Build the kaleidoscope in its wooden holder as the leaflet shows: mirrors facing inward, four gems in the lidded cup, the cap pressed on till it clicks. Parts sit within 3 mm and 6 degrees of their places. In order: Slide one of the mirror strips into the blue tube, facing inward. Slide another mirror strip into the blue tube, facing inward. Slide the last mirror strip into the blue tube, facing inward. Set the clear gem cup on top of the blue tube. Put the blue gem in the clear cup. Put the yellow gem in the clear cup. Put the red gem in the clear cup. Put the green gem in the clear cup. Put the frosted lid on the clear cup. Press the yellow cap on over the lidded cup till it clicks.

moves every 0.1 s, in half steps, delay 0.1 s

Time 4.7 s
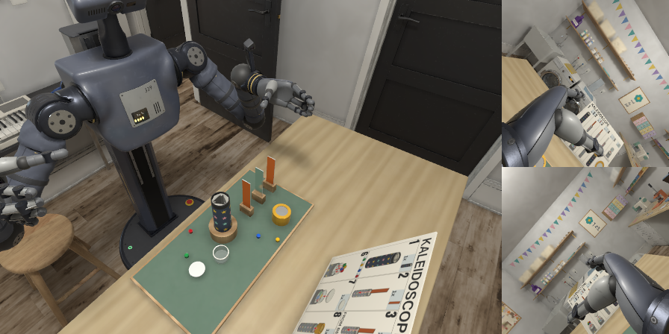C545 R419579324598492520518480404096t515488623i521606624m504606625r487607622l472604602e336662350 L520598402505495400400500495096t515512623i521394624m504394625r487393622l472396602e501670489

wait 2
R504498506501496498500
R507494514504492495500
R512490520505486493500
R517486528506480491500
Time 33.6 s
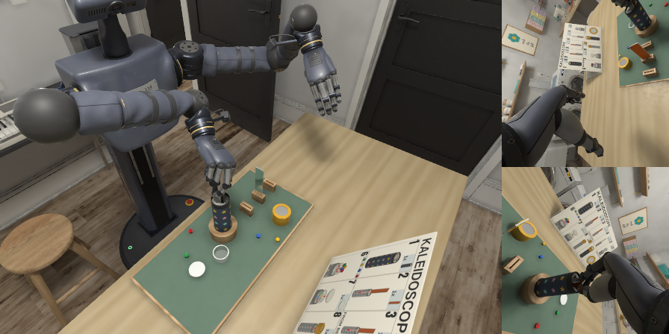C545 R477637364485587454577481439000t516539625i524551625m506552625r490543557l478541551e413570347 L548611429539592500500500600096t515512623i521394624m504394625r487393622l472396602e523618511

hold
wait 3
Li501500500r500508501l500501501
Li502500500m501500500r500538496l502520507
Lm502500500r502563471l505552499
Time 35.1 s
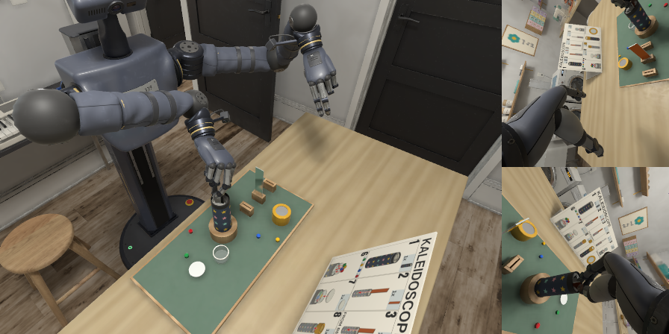C545 R477637364485587454577481439000t516538625i524551625m506552625r490543557l478541551e413570347 L547612428539592500501500600096t515511623i524397625m506395625r490460567l479462562e523618510

Rt500497500i500503500m500503500 L438526450500524500500t500488500i500511500m500512500
R499490497500498500500t500496500i500504500m500504500 L430530444500528500500t500487500i500512500m500512500
R497472497500492500500t500493500i500510500m500509500r500500502l500499501 L426532443500530500500t500487500i500513500m500512500
R489462489501484503500t500492500i500512500m500511500r500498503l500499504 L425534440500530500500t500488500i500512500m500512500
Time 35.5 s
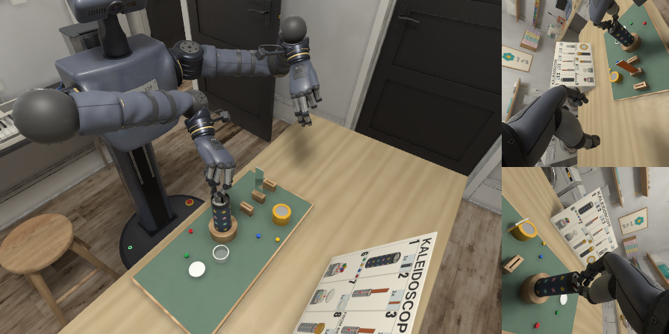C545 R477636364485587453577481439004t515535625i524554626m507555626r490543557l478541551e413569347 L535617418538592493518500598066t515495624i524415625m506412625r490460566l479461559e524621505

R477462476504476506500t500495500r500499503l500499503 L425536440500528500500t500489500i500512500m500512500
R469466464506470507500r500497504l501498503 L427538441500528500500t500490500i500512500m500512500
R466470456505468504500r500498504l501499504 L429542441500530500500t500491500i500505500m501512500
R463476453505468504500l501499504 L433542446499528502500t500491500i500504500m501505500
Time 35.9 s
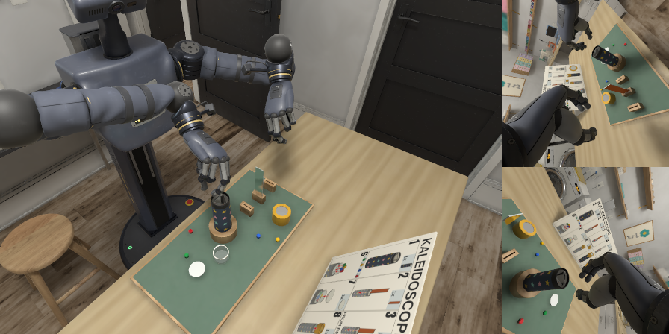C545 R473628359490588453587485453022t515529625i524565625m507565626r490541560l478540555e399567340 L519625404536592485539499592037t515481624i524431626m506427625r490460566l479461559e525627494

R463480453504466506500r500500502l501500503e394518464 L439544452497526501500t500497500m500504500
R463482453504466506500r500500502 L454544464498522499500t500496500
R462486455506468507500l500500501 L472536478500516500500t501494499i499504499m500505499r500500499
R461490452506468507500r500500502l500500501 L487524490500510500500t500498500i500501500m500501500r499500500
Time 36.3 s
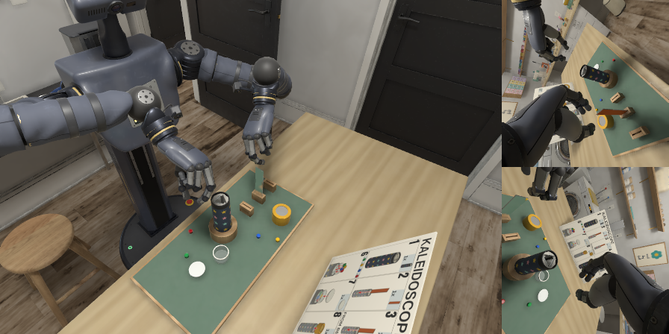C545 R465624349498589455597490476022t515528625i524566626m507566626r490540564l479539559e376572331 L506635393533592478557500582025t515474624i524434626m506434625r490460566l479461559e523633485

R462492450504466506500r500501501 L495512496r499500500
R461494452504466506500 Lr500500501
R461498452504468506500 L500502500i500499500
R463506453503468508500
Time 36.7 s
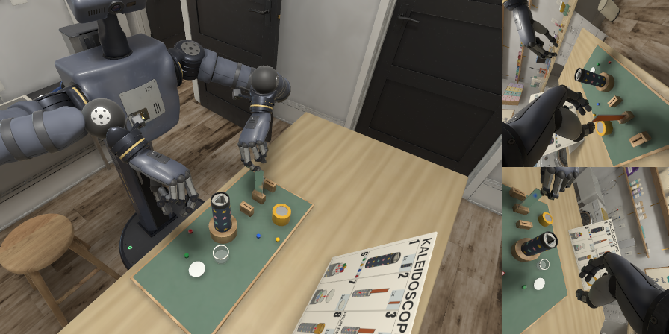C545 R457622338505591459600495501022t515528625i524566626m507566626r490540566l479539560e356582328 L503638391532592476561500580021t515471624i524435625m506435625r490460566l479461559e523635484

R468512457503470508500
R476516469504476506500e466522504
R486520481503482503500
R495514491502488501500
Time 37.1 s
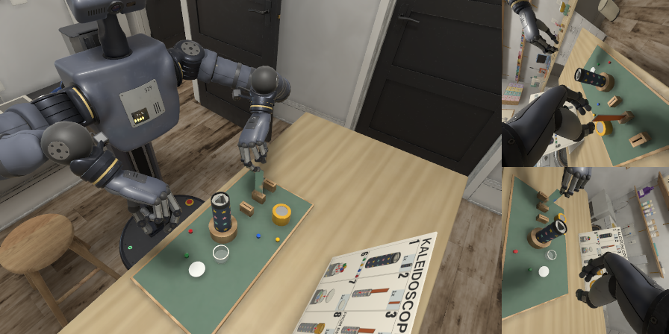C545 R450624329509592463597499523022t515528625i524566626m507566626r490540566l479539560e345589328 L504639391531592476560500580022t515472624i524435625m506435625r490460566l479461559e523635484

R499508497
hold
R499500502
hold
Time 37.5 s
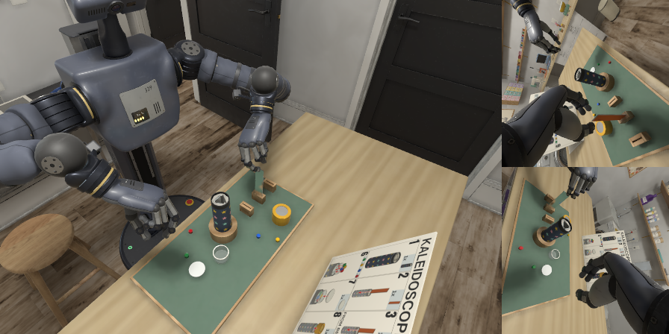C545 R449626328511593464596499528022t515528625i524566626m507566626r490540566l479539560e343591328 L504639391531592476560500580022t515472624i524435625m506435625r490460566l479461559e523635484

hold
L499514502500502500500
L499530502
L499532502
L499526502
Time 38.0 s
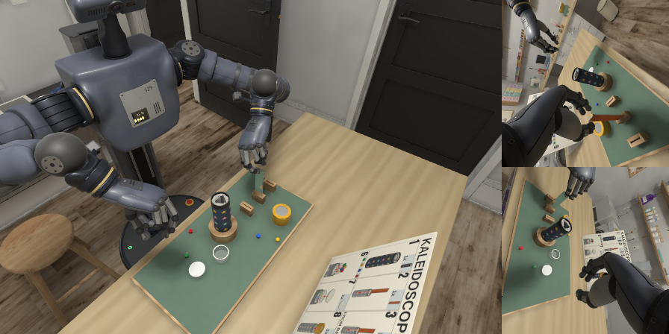C545 R449626328511593464596499528022t515528625i524566626m507566626r490540566l479539560e343591328 L504642391531592476561500579022t515472624i524435625m506435625r490460566l479461559e522637486

hold
L500504500
hold
hold
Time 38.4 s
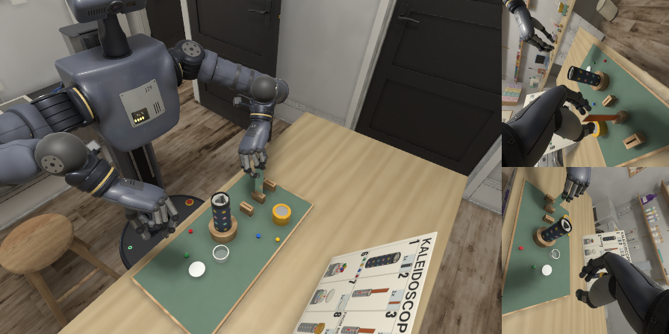C545 R449626328511593464596499528022t515528625i524566626m507566626r490540566l479539560e343591328 L503645392531592476561500579022t515472624i524435625m506435625r490460566l479461559e522638487

Lt500495500i500504500m500504500
Li500505500m500505500
Lt500495500i500505500m500505500
Lt500495500i500505500m500505500
Lt500495500i500505500m500505500
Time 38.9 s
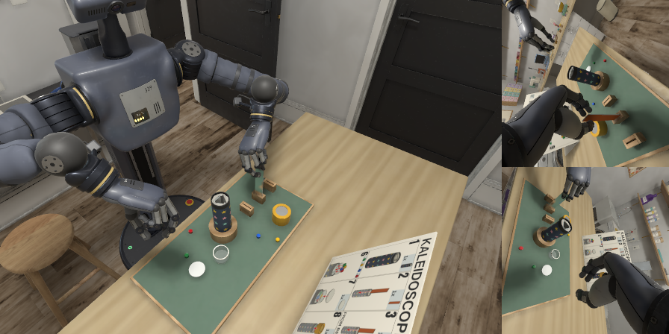C545 R449626328511593464596499528022t515528625i524566626m507566626r490540566l479539560e343591328 L504645392531592476561500579013t515467624i524439625m506439625r490460566l479461559e522638487

Lt500495500i500505500m500505500
Lt500495500i500506500m500506500
Lt500495500i500506500m500506500
L500496500i500504500m500502500
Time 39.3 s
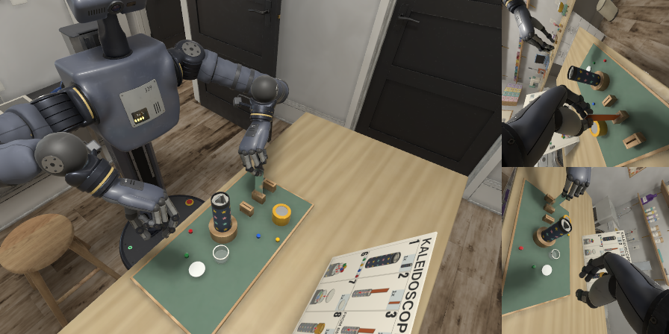C545 R449626328511593464596499528022t515528625i524566626m507566626r490540566l479539560e343591328 L504645392531592476561500579001t515462625i524445626m506445626r490460566l479461559e522638487

L500478500t500495498i499502499m500501499r500500499
L500460500501500503500t501491496i499502498m500502497r500500497l500500497
L498448499501502503500m500503497l501500497
L498442495501504503500t501491497i499506498m499506498r500500497
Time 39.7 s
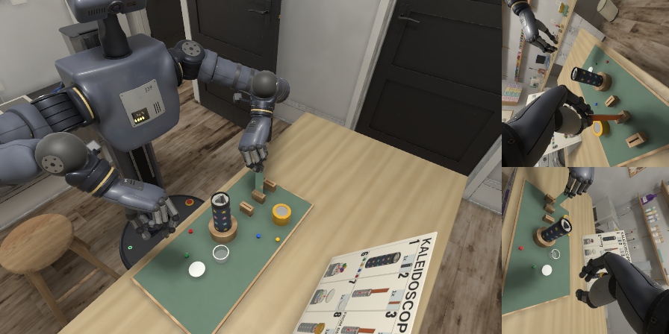C545 R449626328511593464596499528022t515528625i524566626m507566626r490540566l479539560e343591328 L504641392531592476561500579000t515460624i524447626m506446626r490460565l479461559e522636485

L494432483506510507500r500500497l501499498
L487426469511518511500r500500497l500500498
L478424453513522511500m500505498r500500497l500500498
L472426440512522513500r500500497l500500498
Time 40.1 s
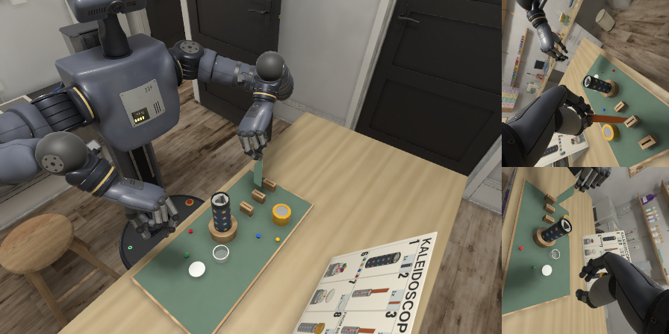C545 R449626328511593464596499528022t515528625i524566626m507566626r490540566l479539560e343591328 L502626388524595478567500574000t515460624i524448626m506448626r490460562l479460555e524627475

L467430431512522513500
L466436428512522513500i499504499r500499498l500499498
Re500500500 L464444423512522513500e455430407
L463452421512522513500e450416420
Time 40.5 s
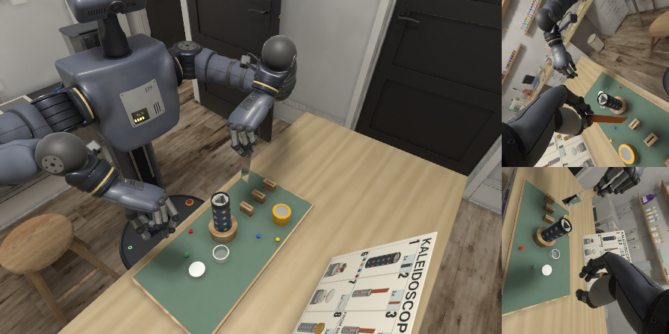C545 R449626328511593464596499528022t515528625i524566626m507566626r490540566l479539560e344591328 L495611373510598485579501561000t515460624i524448626m506448626r490460559l479460553e518614452

L465468421512522513500r499499499l500499499e443418428
L469484427510518513500e435436431
L479506451507512509500
L491522475504508506500r500499499
